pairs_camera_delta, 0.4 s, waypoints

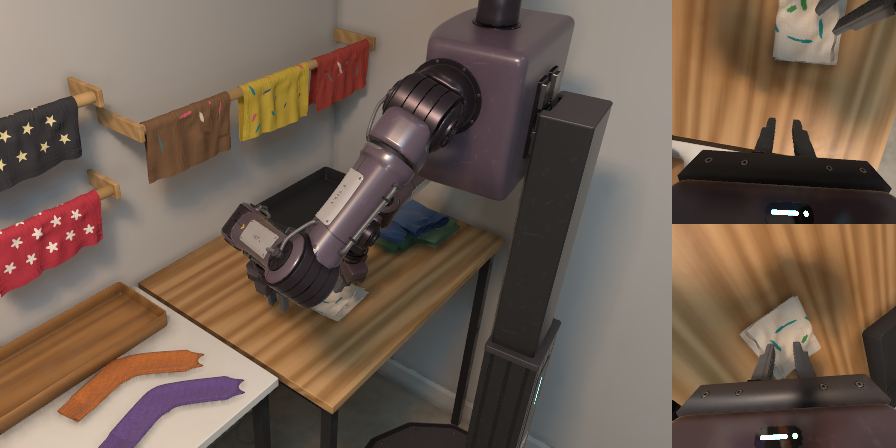R -1 140 1520, -27 61 74, -44 -76 47, 26. L -130 177 1425, 5 70 71, 83 36 -42, 23. Base. Camera 1822, 3 -84 -54

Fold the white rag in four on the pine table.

R: position x=-7 y=-40 z=+85 rotation rx=-15.9 ry=-12.0 rz=-18.8 | L: position x=+27 y=-21 z=+82 rotation rx=-6.7 ry=+2.5 rz=+0.1 | base forward=+0 left=+0 turn_left=+0.0
